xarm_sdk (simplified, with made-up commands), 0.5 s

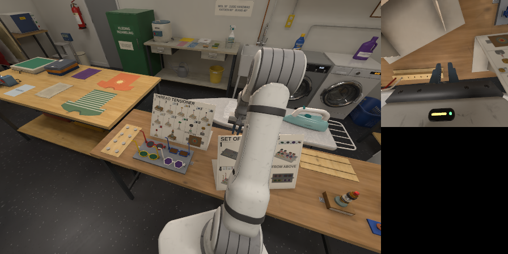R 516 -250 1031, 0 1 -100, 54 84 1, 16. Base. Head -13 44. Camera 3 132 1637, 70 -16 -69, -22 -97 0
arm.set_servo_cartesian([515.8, -250.0, 1031.0, 179.5, -0.1, 147.4])
arm.set_gripper_position(124)
base.move(0.0, 0.0, 0.0)
head.move(-12.9, 44.0)

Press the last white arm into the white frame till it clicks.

arm.set_servo_cartesian([502.6, -383.2, 1029.9, 179.9, 0.5, 146.4])
base.move(0.1, 0.0, 0.0)
